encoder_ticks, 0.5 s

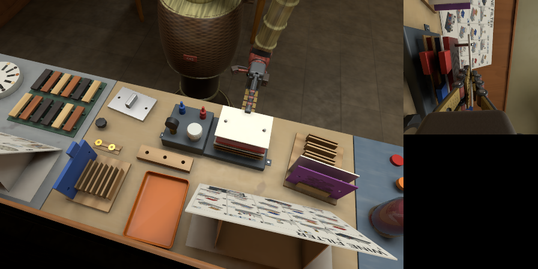R joints -59 33 59 96 61 -93 -83, 482 277 128, 100 -4 -1, 1 0 100, 3. Torso joints 279. Base. Camera 983 227 785, -49 -10 -87, -23 97 2
1381,2426,2717,3135,2741,988,1099,3,279,0,0,2048

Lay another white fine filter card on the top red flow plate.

1381,2408,2709,3154,2735,1028,1093,0,279,0,0,2048
